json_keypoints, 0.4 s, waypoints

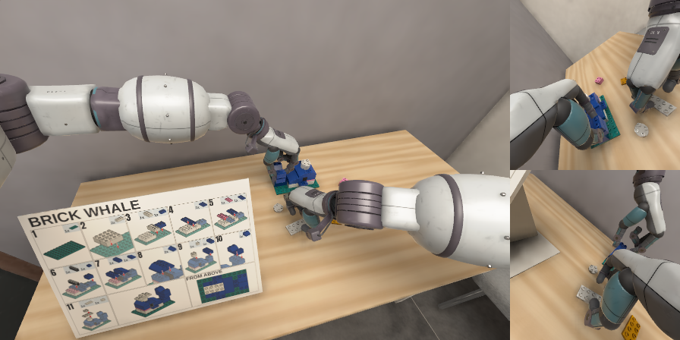R 570 -52 34, -1 0 -100, 80 60 -1, 22, tips 24 28 133, 25 88 135, 8 54 93. L 713 22 93, 1 -1 -100, -44 90 -1, 13, tips 22 -34 153, 23 -80 154, 9 -56 79. Base. Head 11 46. Camera 226 15 595, 68 13 -72, 19 -98 0
{"right": {"points": [571.1, -52.2, 154.5, 553.4, -65.0, 34.6, 587.3, -39.6, 34.4], "thumb": [24.2, 28.4, 133.1], "index": [25.2, 88.1, 134.9], "middle": [8.5, 54.1, 93.0]}, "left": {"points": [711.4, 23.0, 212.8, 705.5, 37.2, 92.6, 720.1, 7.2, 93.0], "thumb": [22.2, -34.4, 152.7], "index": [23.1, -80.3, 154.4], "middle": [9.0, -56.2, 78.8]}, "base": [0.0, 0.0, 0.000], "head": [0.189, 0.807]}

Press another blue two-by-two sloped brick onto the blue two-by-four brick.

{"right": {"points": [570.9, -52.2, 154.7, 553.3, -65.0, 34.8, 587.2, -39.6, 34.6], "thumb": [24.2, 28.3, 133.1], "index": [25.2, 88.1, 135.6], "middle": [7.8, 54.1, 93.2]}, "left": {"points": [711.6, 23.1, 207.0, 708.7, 31.2, 86.9, 717.5, 13.2, 87.1], "thumb": [25.2, -57.0, 146.2], "index": [26.7, -58.1, 147.3], "middle": [9.1, -56.4, 78.8]}, "head": [0.186, 0.808]}
